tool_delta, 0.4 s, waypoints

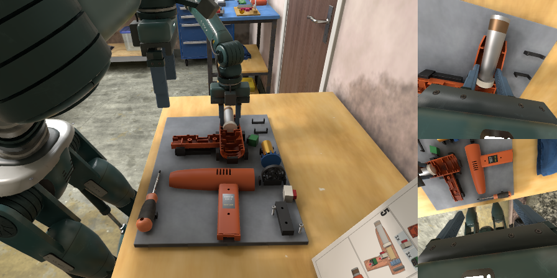R -85 208 476, 0 100 0, 1 0 -100, 110. L 47 443 728, 0 100 0, 100 0 -2, 35. Base. Camera 497, -2 57 82, 100 4 0

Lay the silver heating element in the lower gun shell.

R530480520500500525459 L500500480500501500501 B500500500
